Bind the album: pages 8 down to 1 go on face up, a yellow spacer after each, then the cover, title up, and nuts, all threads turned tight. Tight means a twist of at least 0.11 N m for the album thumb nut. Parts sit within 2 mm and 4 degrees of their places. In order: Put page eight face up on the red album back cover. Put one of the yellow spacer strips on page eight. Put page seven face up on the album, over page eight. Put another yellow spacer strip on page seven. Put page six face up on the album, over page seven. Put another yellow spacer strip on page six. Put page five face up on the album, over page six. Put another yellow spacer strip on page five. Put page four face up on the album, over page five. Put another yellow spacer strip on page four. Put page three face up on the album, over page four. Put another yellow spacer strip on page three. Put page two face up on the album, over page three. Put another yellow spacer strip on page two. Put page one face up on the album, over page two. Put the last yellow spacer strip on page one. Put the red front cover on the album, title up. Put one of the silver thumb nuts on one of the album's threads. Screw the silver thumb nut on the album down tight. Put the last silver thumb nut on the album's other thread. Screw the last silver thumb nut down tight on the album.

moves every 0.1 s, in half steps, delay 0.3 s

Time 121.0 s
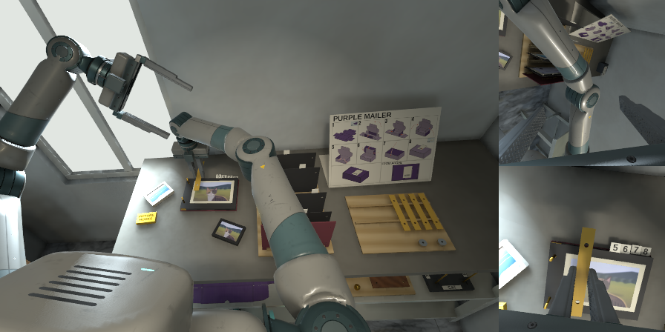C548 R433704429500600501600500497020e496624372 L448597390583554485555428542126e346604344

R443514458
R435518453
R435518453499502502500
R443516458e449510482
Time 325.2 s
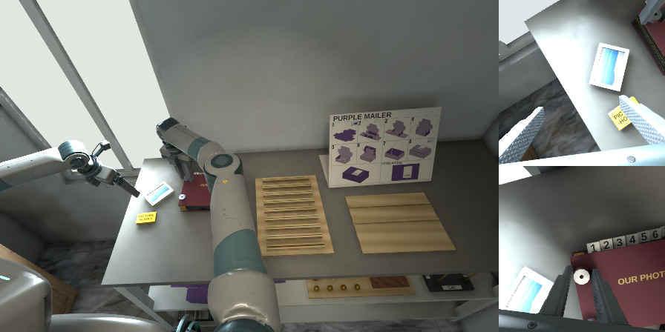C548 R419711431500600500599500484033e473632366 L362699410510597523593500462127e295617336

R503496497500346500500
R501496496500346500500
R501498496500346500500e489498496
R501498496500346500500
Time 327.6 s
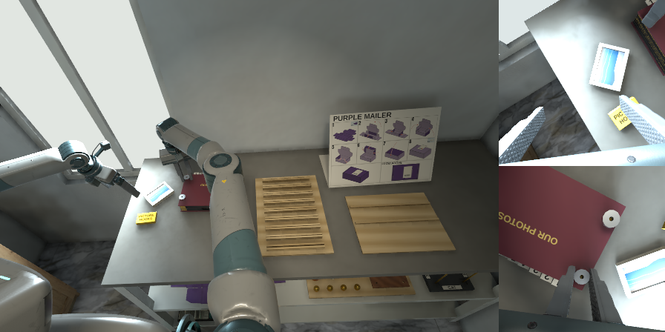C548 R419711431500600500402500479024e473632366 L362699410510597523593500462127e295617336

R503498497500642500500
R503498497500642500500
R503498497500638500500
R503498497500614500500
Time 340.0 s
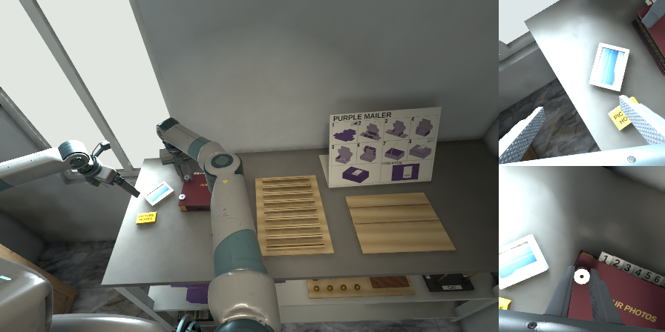C548 R419711431500600500598500522024e473632366 L362699410510597523593500462127e295617336

R501496496500530500500
R501496496500544500500
R501496496500548500500
R503496497500550500500e488498497
R503496497500550500500
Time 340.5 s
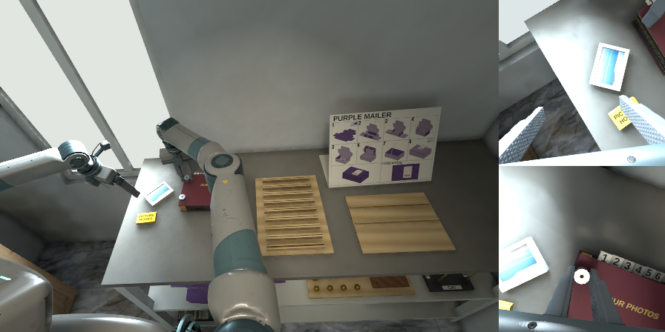C548 R419711431500600500599500513024e473633366 L362699410510597523593500462127e295617336

R503496497500550500500
R503496497500550500500
R503496497500550500500
R504496495500550500500
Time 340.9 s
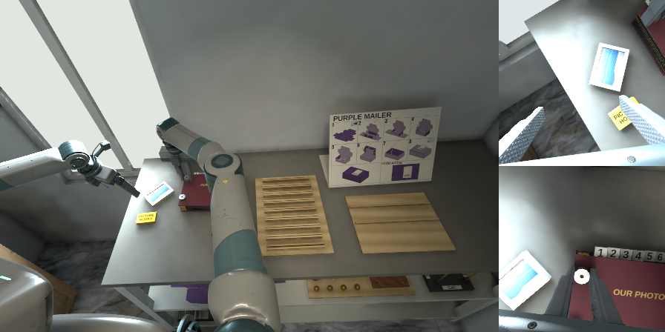C548 R419711432500600500599500486024e473632366 L362699410510597523593500462127e295618336

R502496494500550500500
R502496494500550500500
R502496494500550500500
R502496494500550500500
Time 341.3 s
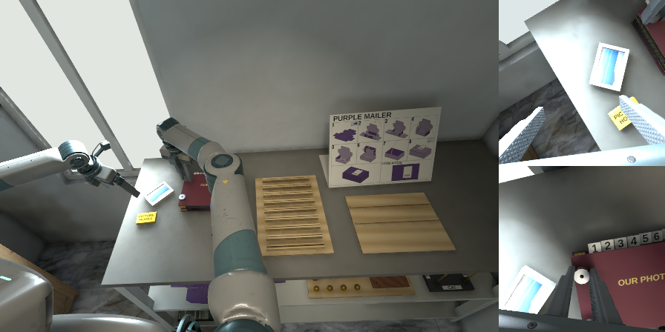C548 R419711432500600500592500460024e473633366 L362699410510597523593500462127e295618336

R502496494500550500500e486498499
R502496494500498500500
hold
hold
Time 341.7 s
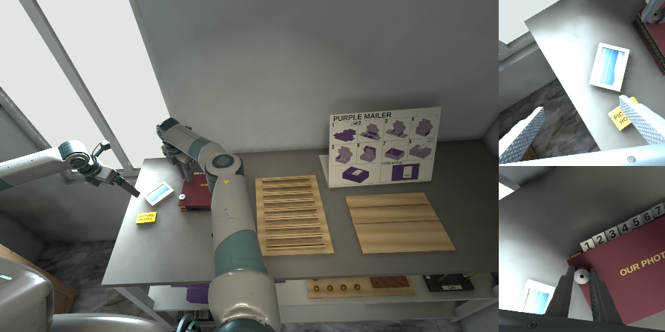C548 R419711432500600500577500437024e474633366 L362699410510597523593500462127e295618336

R503496497
hold
hold
R503496497500510500500
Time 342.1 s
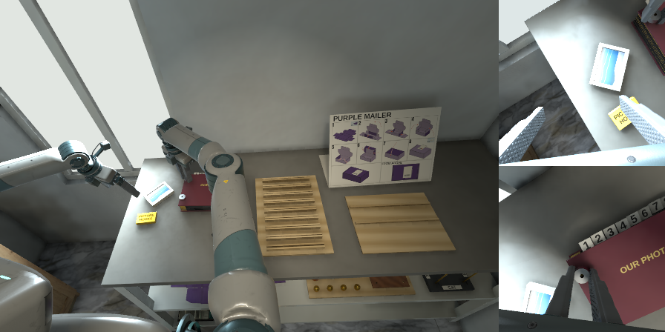C548 R419711431500600500579500439024e474632366 L362699410510597523593500462127e295617336

R503496497500526500500
R503496497500538500500
R503496497500546500500
R503496497500538500500
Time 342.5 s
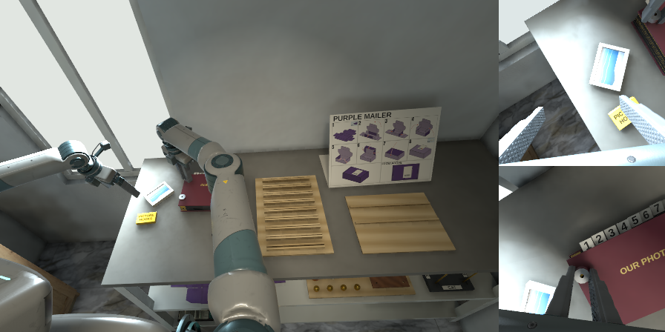C548 R419711431500600500580500440024e473632366 L362699410510597523593500462127e295617336

hold
hold
R502496494500506500500
hold
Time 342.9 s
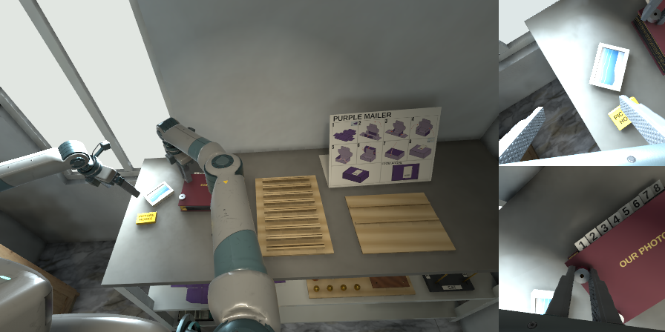C548 R419711432500600500566500425024e473633366 L362699410510597523593500462127e295617336

hold
hold
R502496494500502500512
hold
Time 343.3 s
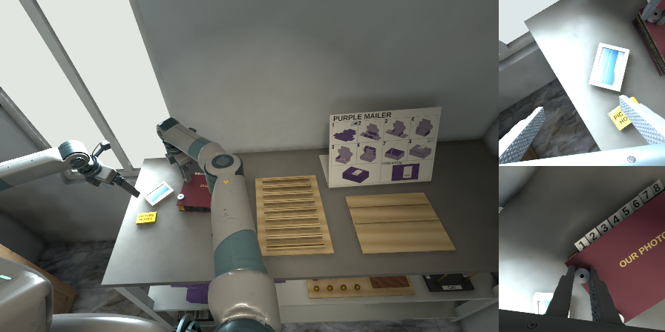C548 R419711432500600500563500422024e473633366 L362699410510597523593500462127e295617336

hold
R503484497
R503462497500502500517
R506436496499500502500
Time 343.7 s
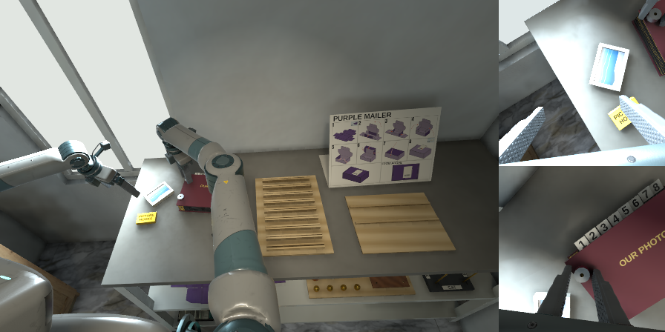C548 R419711431500600500562500422036e473633366 L362699410510597523593500462127e295617336

R512418492498500506540
R523400485494500510540
R535386477490500515540
R537386476487500516535
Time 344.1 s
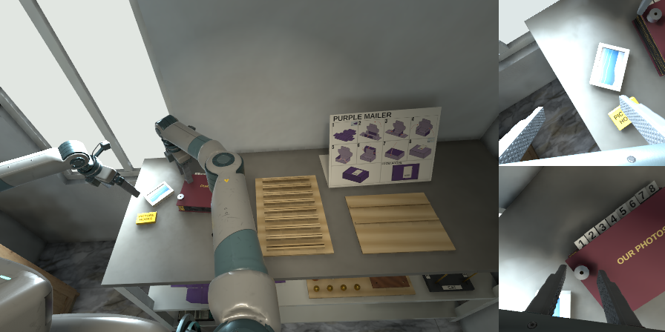C548 R419707431500600500562500421053e474631367 L362699410510597523593500462127e295617336

R535402477488500515500e552460503
R524432482492500510500e532470502
hold
R507484492497500503500
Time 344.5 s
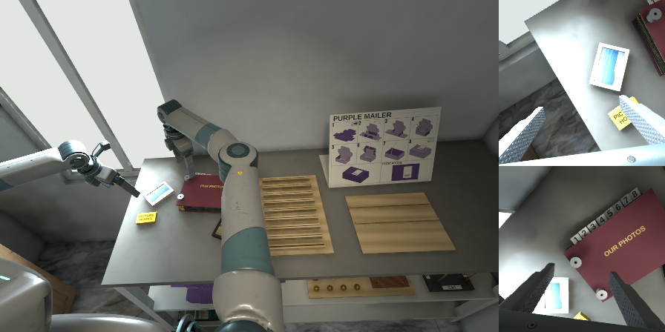C548 R423689429493600495562501421093e487622368 L362699410510597523593500462127e295617336

hold
R503496497
hold
hold
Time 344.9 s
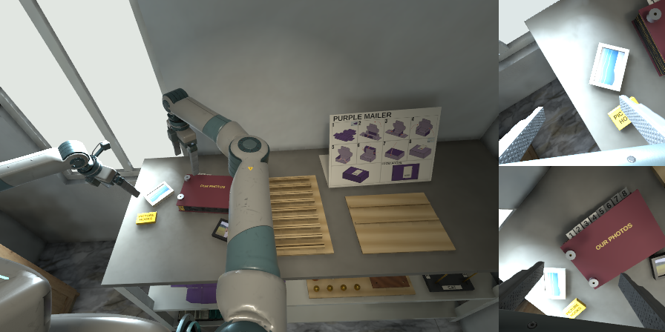C548 R425682427489599492562501421128e490620368 L362699410510597523593500462127e295617336

hold
R513504488503488499500
R527510476503474499500
R550522460505452498500
R570530444507434498497
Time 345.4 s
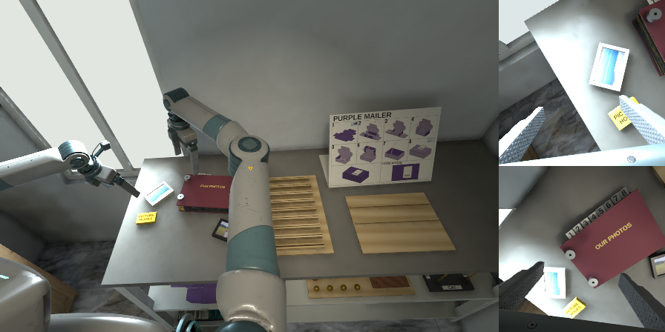C548 R426682427489599492562500421128e490620368 L362699410510597523593500462127e295617336

R589540427509414499500e615526487
R602546416510400497497
R611550408510390497500
R615550405510386497500
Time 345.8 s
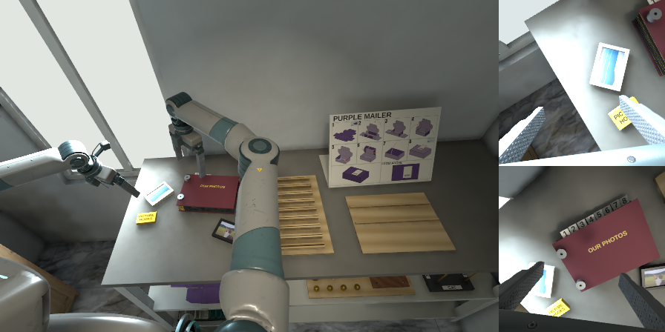C548 R433686421492599493580502440125e503623367 L362699410510597523593500462127e295617336

R612550407510388497500
R605552414510396497500e616520456
R584562430508412497500e592528459
R562578447505434498497e563536467
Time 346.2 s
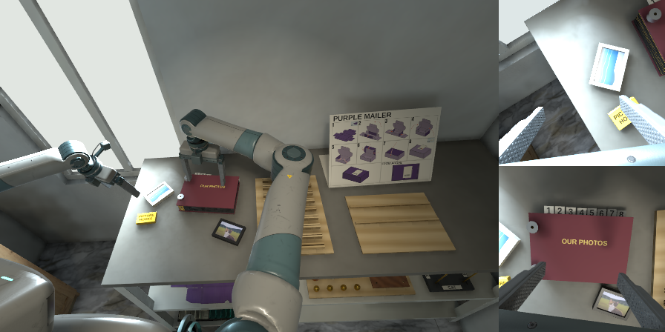C548 R447693409496600496599503486122e520626364 L362699410510597523593500462127e295618336

R532596468503458499497e527546481
R511604487e502554490
R498602499
R492588503
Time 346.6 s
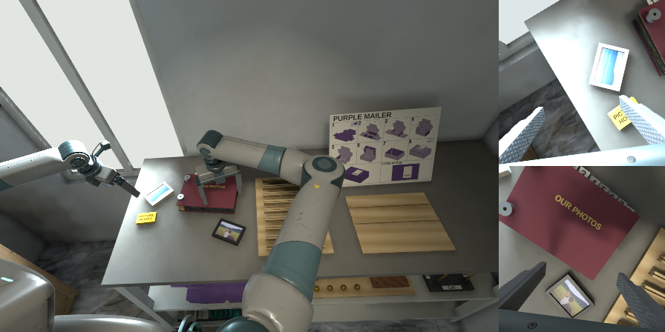C548 R462704397499600500592501540119e538632356 L362698410510597523593500462127e295618336

R490562503
R490538503
R491516501
hold
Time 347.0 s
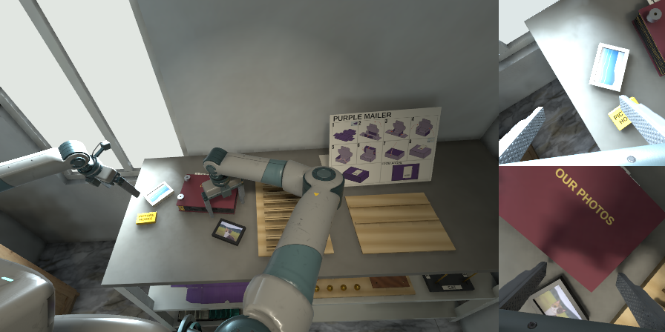C548 R462718397499600500589501545119e536639355 L362699410510597523593500462127e295618336

hold
hold
hold
hold
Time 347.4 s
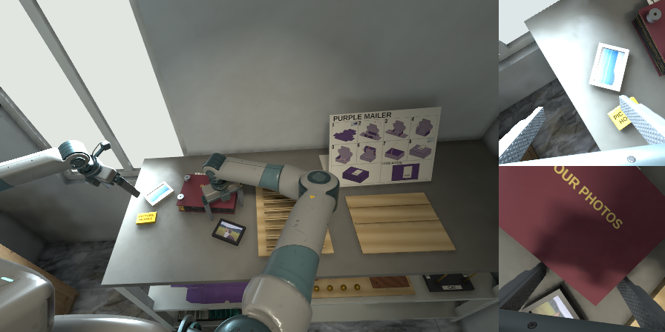C548 R461723397499600500589501545119e534642355 L362699410510597523593500462127e295618336

hold
R500498500
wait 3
R499498502
R498498506500498500500
R496498509
R496498511501498498500
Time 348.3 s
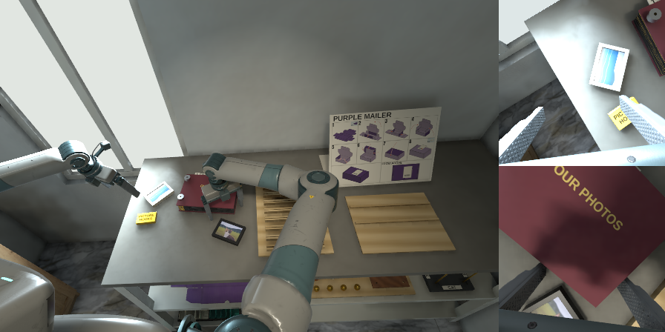C548 R460723397499600500589501545119e534642356 L362699410510597523593500462127e295618336

R496498509
R496498509
hold
R497498503
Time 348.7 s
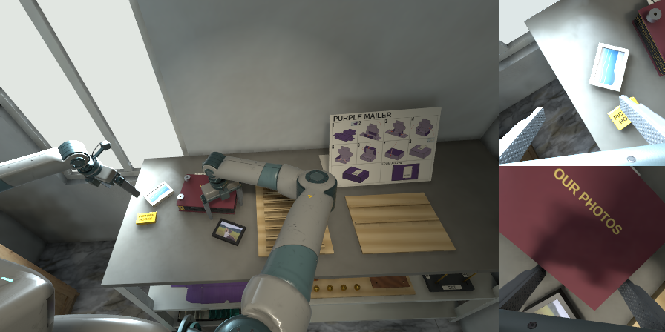C548 R460723399500600500589500546119e533642356 L362699410510597523593500462127e295618336

R496498500
hold
hold
hold
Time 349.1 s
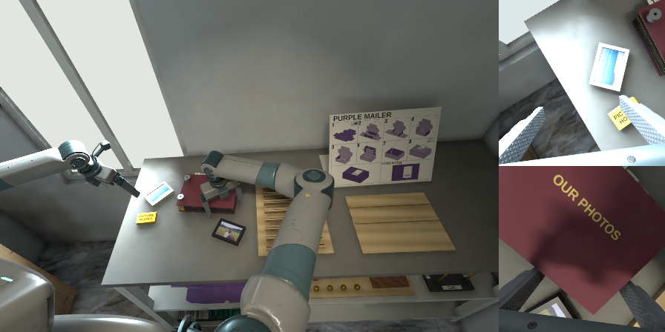C548 R459723400500600500589500546119e531641357 L362699410510597523593500462127e295618336

hold
R505496493
R510490487
R512464485
R511436487
R507406492e513448505
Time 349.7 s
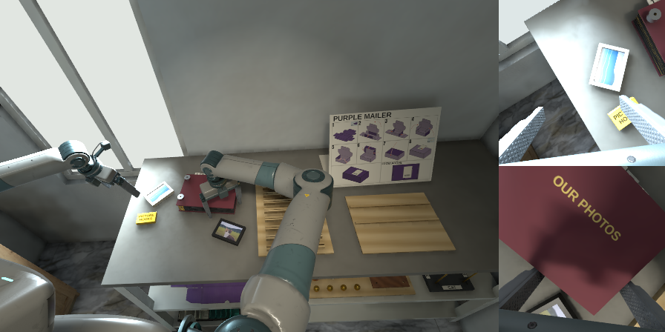C548 R459723400500600500589499546119e531642357 L362699410510597523593500462127e295618336

R504390495500502500503
R489392506497518501500
R470402521495538502500
R445420543491564501500
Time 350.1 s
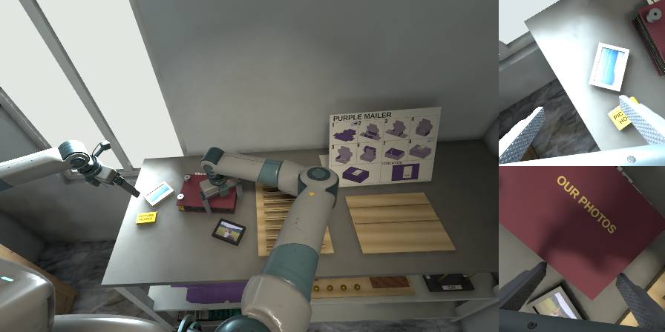C548 R460716399500600501589500546119e534638357 L362699410510597523593500462127e295618336

R423434560490586503500
R407440573488600502500e381476541
R400444579488608502504e369474539
R398444580488612502500e359470535
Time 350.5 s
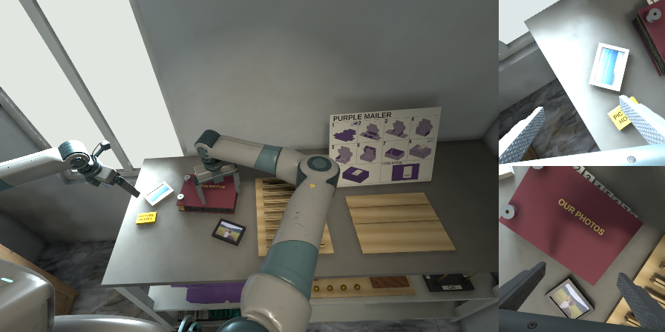C548 R457700401499600499595501531122e531630359 L362699410510597523593500462127e295618336

R400444579490610503500e363470526
R409450572492602503500
R421456564493588502500
R440466549495568502500
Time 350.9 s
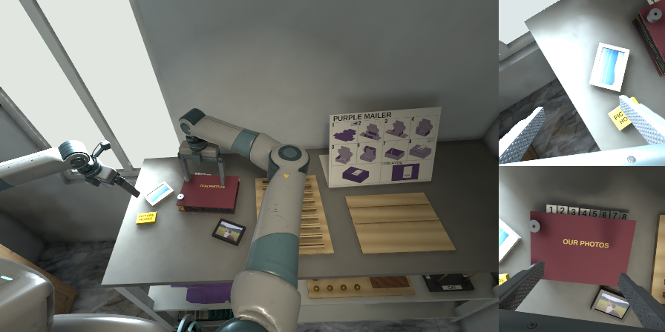C548 R440690415496600492595502468126e507624367 L362699410510597523593500462127e295618336

R456476534497550501500
R477484521500530500500
hold
hold
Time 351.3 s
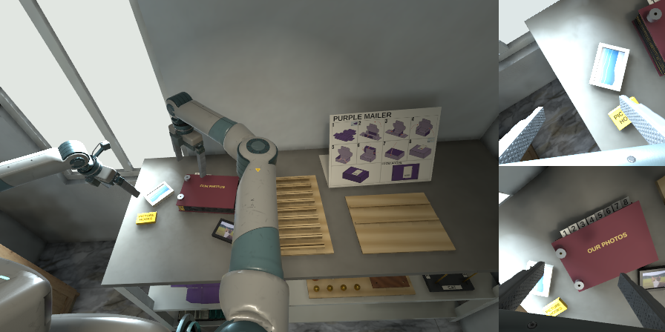C548 R429684425491599491573500431126e493621368 L362699410510597523593500462127e295617336

hold
hold
R501498496
hold
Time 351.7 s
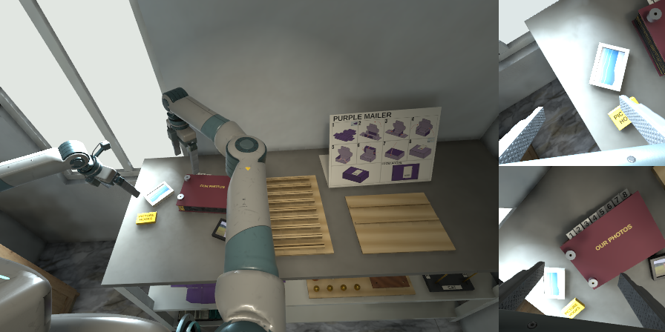C548 R425682428490599491563500422126e488620368 L362699410510597523593500462127e295617336

hold
hold
hold
hold
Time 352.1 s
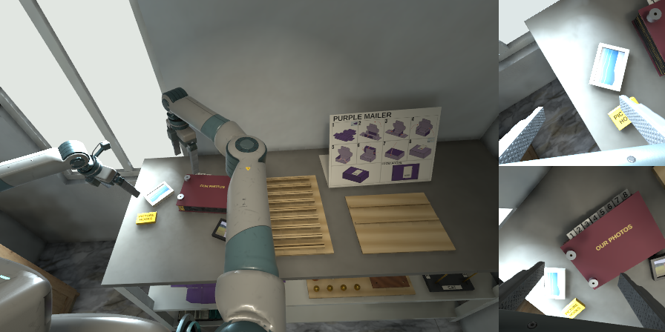C548 R425682428490599492563500422126e488620368 L362699410510597523593500462127e295617336

hold
hold
hold
hold
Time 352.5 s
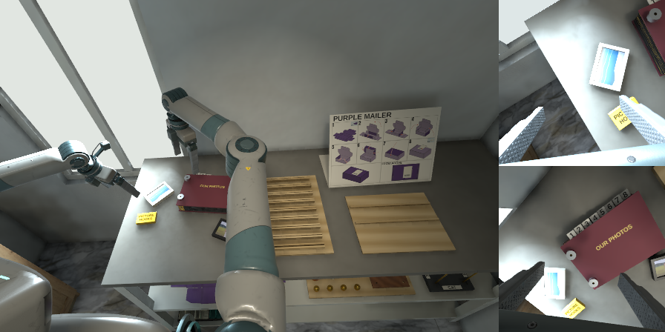C548 R425682428490599492563500422126e488620368 L362699410510597523593500462127e295617336

done
